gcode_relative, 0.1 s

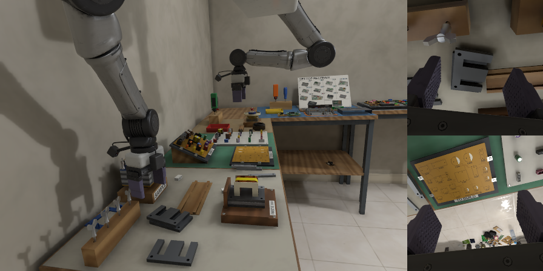R 143 -260 253, 0 0 -100, 1 -100 0, 94. L 291 324 90, 1 0 -100, -20 -98 0, 78. Base. Camera -59 857 379, 32 -92 -25, -95 -31 -7

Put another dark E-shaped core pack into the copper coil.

T2 G91 G1 X-1.1 Y-0.3 Z-9.0 A-0.2 B0.7 C-0.1 S73.5
